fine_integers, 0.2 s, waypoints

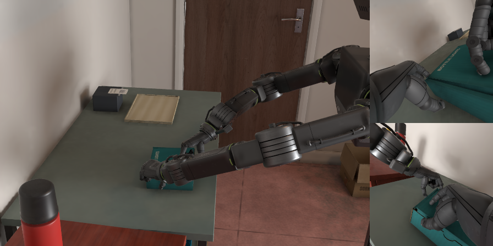R 582 40 67, 5 49 -87, 95 25 20, 22, tips 12 16 104, 13 64 105, 6 37 63, -8 34 56, -18 32 50. L 695 81 36, 17 -42 -89, -79 48 -37, 36, tips 13 -5 104, 13 -71 106, 5 -37 62, -9 -34 55, -18 -33 50. Base. Camera 518 1278 787, 6 -91 -42, -100 -8 2
58159,4028,6652,-16581,-22779,-6418,2193,1191,1599,10447,1284,6443,10531,552,3663,6260,-818,3406,5568,-1797,3244,4964,69453,8095,3556,14094,-26562,7154,3570,1258,-530,10428,1299,-7065,10574,543,-3655,6213,-858,-3403,5499,-1807,-3298,4996,0,0,0

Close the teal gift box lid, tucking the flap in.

58026,4027,6036,-16504,-21956,-5288,2124,1219,1581,10462,1337,6288,10571,551,3664,6269,-819,3410,5581,-1753,3252,4918,69457,8106,3572,14090,-26564,7156,3673,1276,-553,10424,1299,-7308,10518,544,-3656,6220,-860,-3406,5512,-1752,-3305,4929,-13,24,0
